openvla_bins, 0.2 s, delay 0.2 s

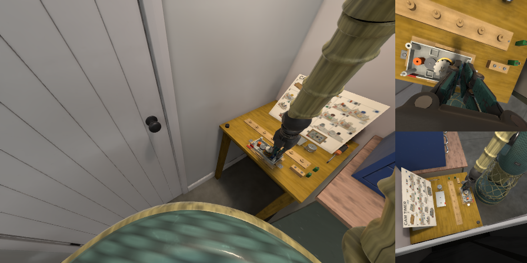R 404 100 657, 19 62 76, 52 59 -62, 10. Camera 1414, 0 -70 -72

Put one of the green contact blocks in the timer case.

160 134 121 123 119 130 23
